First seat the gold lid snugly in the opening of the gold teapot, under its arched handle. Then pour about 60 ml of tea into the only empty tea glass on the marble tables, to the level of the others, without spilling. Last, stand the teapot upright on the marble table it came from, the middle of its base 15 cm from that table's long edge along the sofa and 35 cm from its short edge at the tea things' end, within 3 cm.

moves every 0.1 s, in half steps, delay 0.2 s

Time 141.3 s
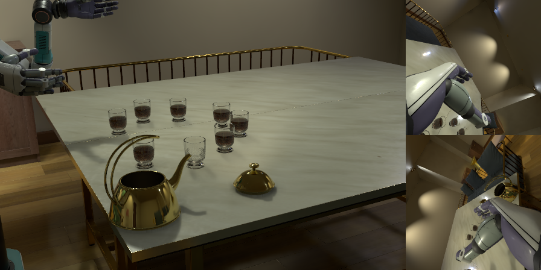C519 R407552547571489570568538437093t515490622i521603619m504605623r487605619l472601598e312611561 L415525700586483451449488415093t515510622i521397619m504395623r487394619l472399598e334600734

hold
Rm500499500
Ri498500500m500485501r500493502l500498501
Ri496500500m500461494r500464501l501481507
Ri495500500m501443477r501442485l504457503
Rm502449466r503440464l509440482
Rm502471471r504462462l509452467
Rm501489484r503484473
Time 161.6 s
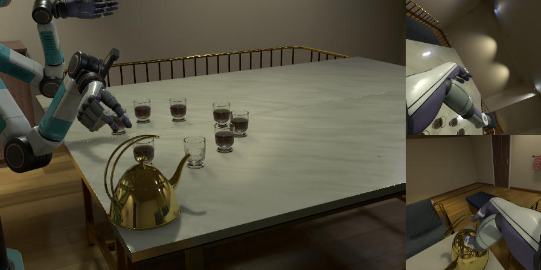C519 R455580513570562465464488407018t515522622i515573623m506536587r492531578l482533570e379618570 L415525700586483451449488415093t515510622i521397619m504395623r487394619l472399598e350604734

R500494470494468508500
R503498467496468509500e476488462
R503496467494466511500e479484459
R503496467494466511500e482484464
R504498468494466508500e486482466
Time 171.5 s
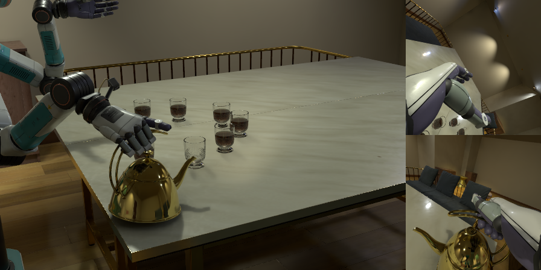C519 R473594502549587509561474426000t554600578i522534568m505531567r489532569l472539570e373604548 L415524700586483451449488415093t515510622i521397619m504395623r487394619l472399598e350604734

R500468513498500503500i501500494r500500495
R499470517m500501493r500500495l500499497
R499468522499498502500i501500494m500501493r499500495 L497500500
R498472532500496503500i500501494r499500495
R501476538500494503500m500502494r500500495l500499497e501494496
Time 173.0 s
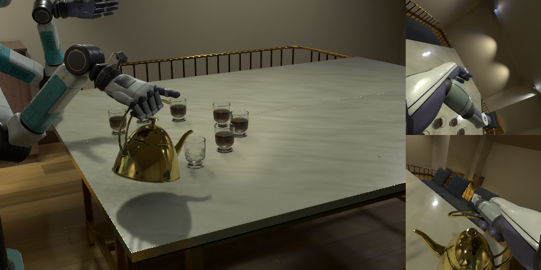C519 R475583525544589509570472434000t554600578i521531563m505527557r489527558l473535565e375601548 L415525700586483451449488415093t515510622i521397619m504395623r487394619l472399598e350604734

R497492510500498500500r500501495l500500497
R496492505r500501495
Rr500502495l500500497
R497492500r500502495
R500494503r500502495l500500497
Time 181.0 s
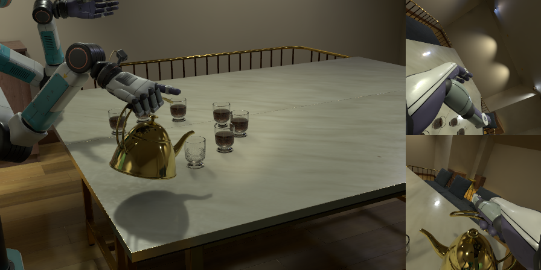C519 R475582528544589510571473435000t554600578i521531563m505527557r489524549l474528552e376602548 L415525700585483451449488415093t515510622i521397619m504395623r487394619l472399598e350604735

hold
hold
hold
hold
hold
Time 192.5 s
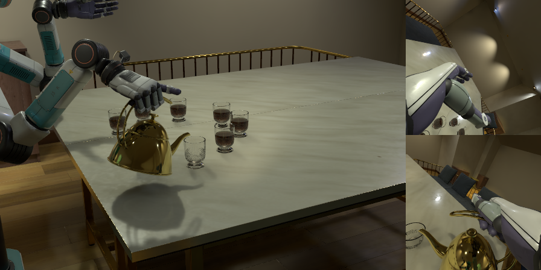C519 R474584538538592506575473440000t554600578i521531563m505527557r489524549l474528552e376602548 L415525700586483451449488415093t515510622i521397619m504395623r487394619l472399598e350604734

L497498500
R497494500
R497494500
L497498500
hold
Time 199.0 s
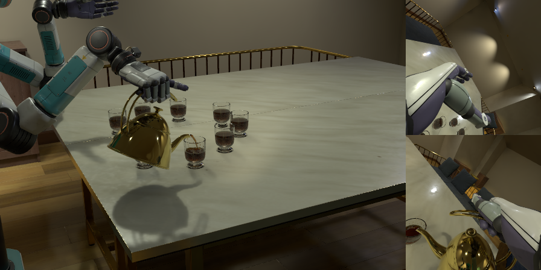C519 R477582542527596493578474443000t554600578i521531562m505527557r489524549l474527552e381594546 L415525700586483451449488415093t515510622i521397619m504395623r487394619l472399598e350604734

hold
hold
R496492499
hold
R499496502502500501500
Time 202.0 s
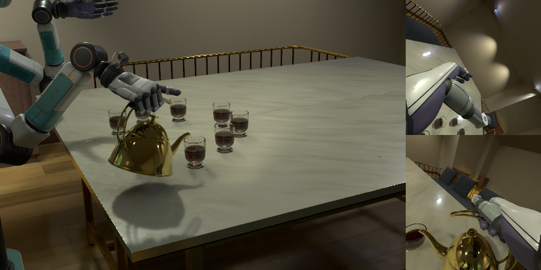C519 R474585538540591508575473439000t554600578i521531562m505527557r489524549l474527551e375604549 L415525700586483451449488415093t515510622i521397619m504395623r487394619l472399598e350604734

hold
hold
hold
hold
hold
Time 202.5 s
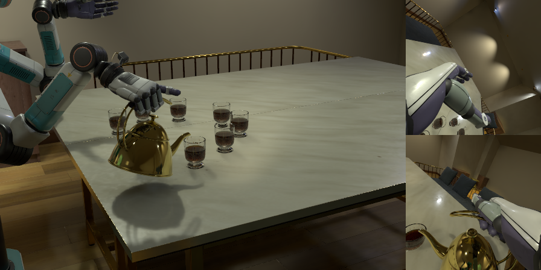C519 R474585538540591508575473439000t554600578i521531562m505527557r489524549l474527551e375604549 L415525700586483451449488415093t515510622i521397619m504395623r487394619l472399598e350604734

hold
hold
hold
hold
hold
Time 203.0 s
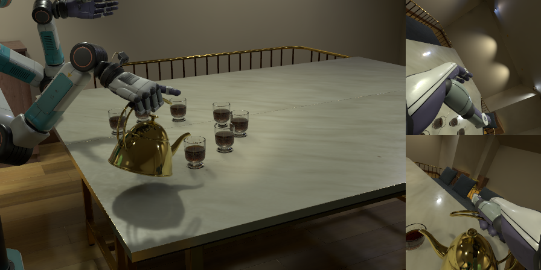C519 R474585538540591508575473439000t554600578i521531562m505527557r489524549l474527551e375604549 L415525700586483451449488415093t515510622i521397619m504395623r487394619l472399598e350604734

hold
hold
hold
hold
R497492500 L497498500
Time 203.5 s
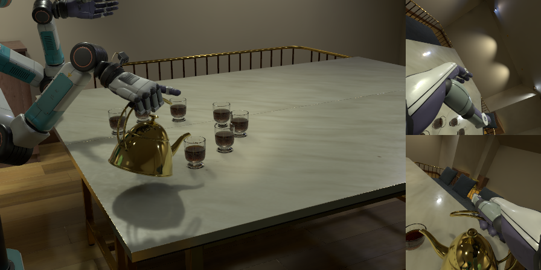C519 R474585538540591508575473439000t554600578i521531562m505527557r489524549l474527551e375604549 L415525700586483451449488415093t515510622i521397619m504395623r487394619l472399598e350604734

hold
R499494502 L499500502
R498494503 L498498503
hold
R499494502
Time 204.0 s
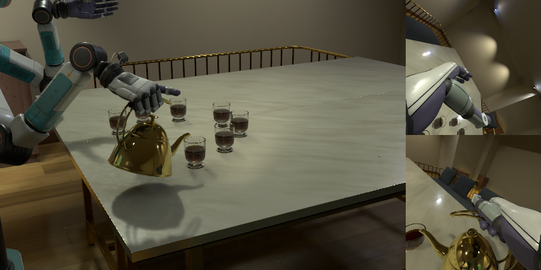C519 R474585538540591508575473439000t554600578i521531562m505527557r489524549l474527551e375604549 L415525700586483451449488415093t515510622i521397619m504395623r487394619l472399598e350605734

hold
R495492496 L497498498
R494492498
hold
hold
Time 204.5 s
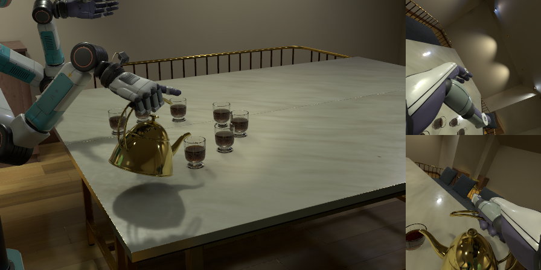C519 R474585538540591508575473439000t554600578i521531562m505527557r489524549l474527551e375604549 L415525700586483451449488415093t515510622i521397619m504395623r487394619l472399598e350604734

hold
hold
hold
hold
hold
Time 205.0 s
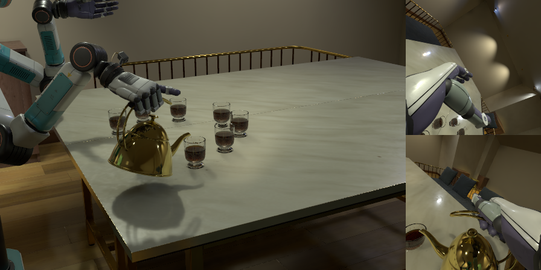C519 R474585538540591508575473439000t554600578i521531562m505527557r489524549l474527551e375604549 L415525700586483451449488415093t515510622i521397619m504395623r487394619l472399598e350604734

hold
hold
hold
hold
hold
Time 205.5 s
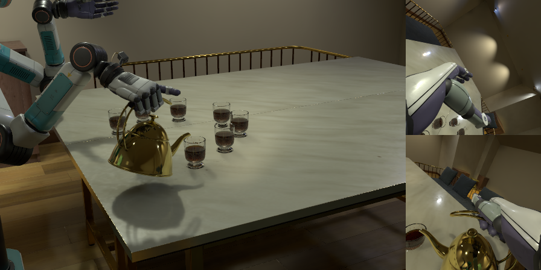C519 R474585538540591508575473439000t554600578i521531562m505527557r489524549l474527551e375604549 L415525700586483451449488415093t515510622i521397619m504395623r487394619l472399598e350604734

hold
hold
hold
hold
hold
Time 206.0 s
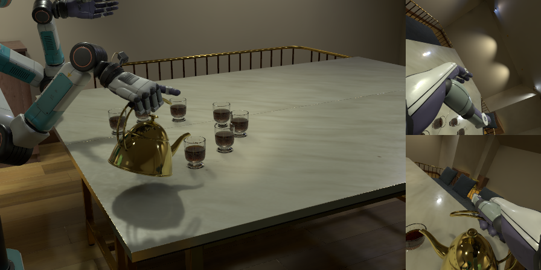C519 R474585538540591508575473439000t554600578i521531562m505527557r489524549l474527551e375604549 L415525700586483451449488415093t515510622i521397619m504395623r487394619l472399598e350604734

hold
hold
hold
R497492500 L497498500
L499500502
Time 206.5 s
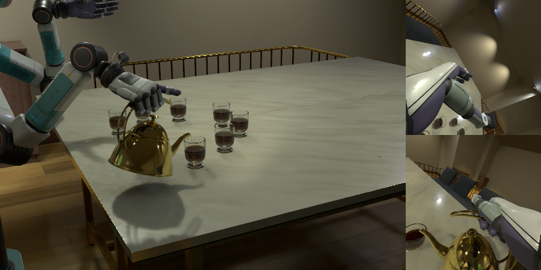C519 R474585539540591508575473439000t554600578i521531562m505527557r489524549l474527551e375604549 L415525700586483451449488415093t515510622i521397619m504395623r487394619l472399598e350604734

R497494498 L500500500
hold
L497498500
hold
hold
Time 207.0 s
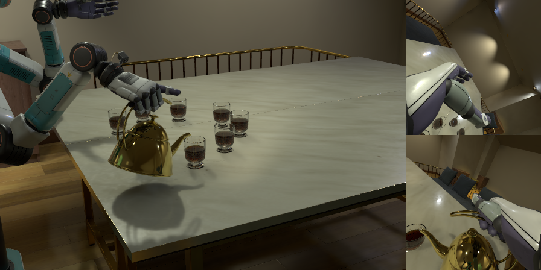C519 R474585538540591508575473439000t554600578i521531562m505527557r489524549l474527551e375604549 L415525700585483451449488415093t515510622i521397619m504395623r487394619l472399598e350605734

R498494503
hold
hold
hold
hold
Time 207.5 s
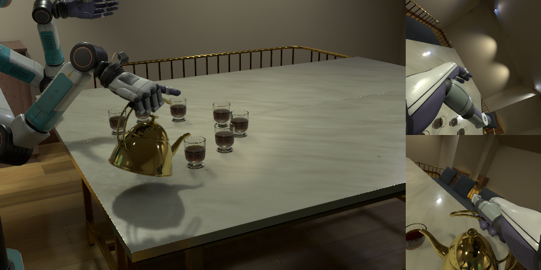C519 R474585539540591508575473439000t554600578i521531562m505527557r489524549l474527551e375604549 L415525700586483451449488415093t515510622i521397619m504395623r487394619l472399598e350605734

hold
hold
hold
hold
R497492500
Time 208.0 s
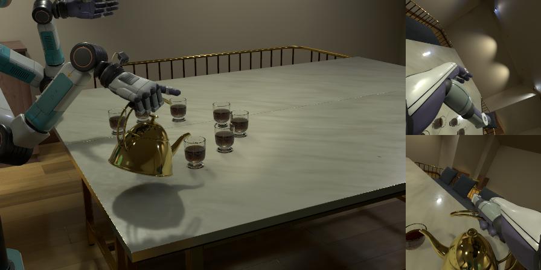C519 R474585539540591508575473439000t554600578i521531562m505527557r489524549l474527551e375604549 L415525700586483451449488415093t515510622i521397619m504395623r487394619l472399598e350605734

hold
hold
R499494502
R500494503
hold
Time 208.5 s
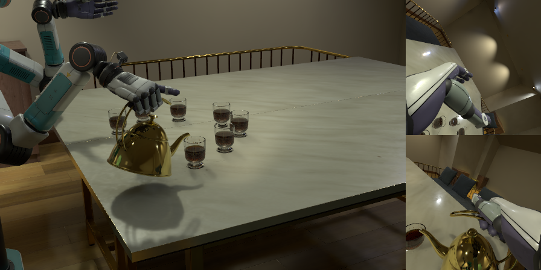C519 R474585538540591508574473439000t554600578i521531562m505527557r489524549l474527551e375604549 L415525699585483451449488415093t515510622i521397619m504395623r487394619l472399598e350605734

hold
hold
hold
hold
hold
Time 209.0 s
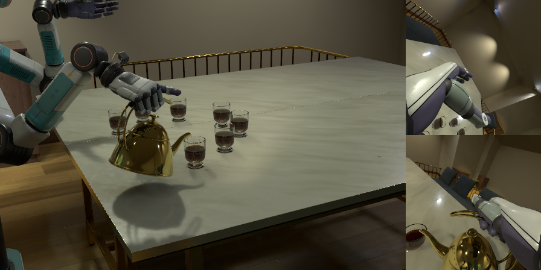C519 R474585539540591508575473439000t554600578i521531562m505527557r489524549l474527551e375604549 L415525700586483451449488415093t515510622i521397619m504395623r487394619l472399598e350605734

hold
hold
hold
hold
hold
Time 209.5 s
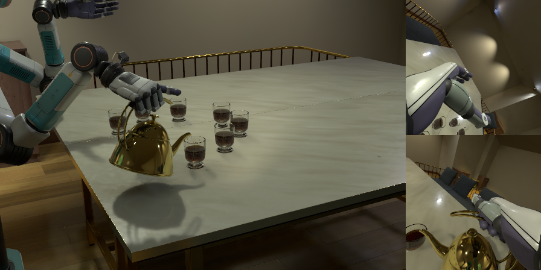C519 R474585539540591508575473439000t554600578i521531562m505527557r489524549l474527551e375604549 L415525700586483451449488415093t515510622i521397619m504395623r487394619l472399598e350605734

hold
hold
hold
hold
hold
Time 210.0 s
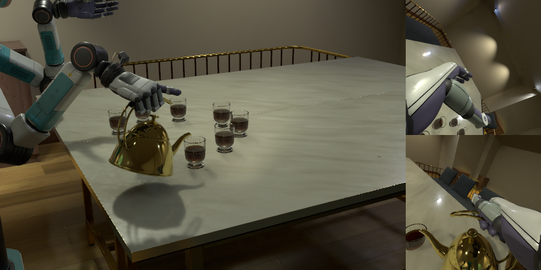C519 R474585539540591508575473439000t554600578i521531562m505527557r489524549l474527551e375604549 L415525700586483451449488415093t515510622i521397619m504395623r487394619l472399598e350605734

hold
hold
hold
hold
R494494498
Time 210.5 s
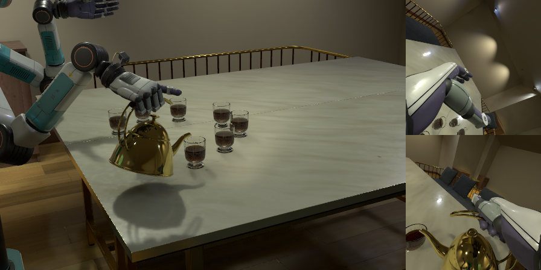C519 R475585539540591508575473440000t554600578i521531562m505527557r489524549l474527551e376604550 L415525700586483451449488415093t515510622i521397619m504395623r487394619l472399598e350605734

R494494495
hold
hold
hold
hold
